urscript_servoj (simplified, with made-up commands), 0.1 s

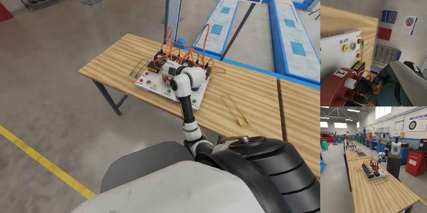R joints 15 7 130 15 -73 -73, 539 -254 161, 74 -43 -51, 51 86 0, 0, tips 15 37 123, 17 57 125, 6 44 71, -10 40 63, -21 39 57. Torso joints 295. Base. Head -19 55. Camera 94 -26 578, 48 -19 -86, -33 -94 2
servoj([0.2570, 0.1245, 2.2605, 0.2540, -1.2826, -1.2717])
rq_move(255)
set_thumb([0.015, 0.037, 0.123])
set_index([0.017, 0.057, 0.125])
set_middle([0.006, 0.044, 0.071])
set_ring([-0.010, 0.040, 0.063])
set_little([-0.021, 0.039, 0.057])
set_torso([0.295])
set_base([0.000, 0.000, 0.0000])
set_head([-0.3352, 0.9612])

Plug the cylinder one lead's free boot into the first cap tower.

servoj([0.2426, 0.1284, 2.2663, 0.2546, -1.2772, -1.2706])
rq_move(254)
set_thumb([0.019, 0.065, 0.109])
set_index([0.022, 0.027, 0.109])
set_middle([0.006, 0.044, 0.069])
set_ring([-0.010, 0.040, 0.060])
set_little([-0.020, 0.039, 0.055])
set_base([0.000, 0.000, -0.0001])
set_head([-0.3373, 0.9612])
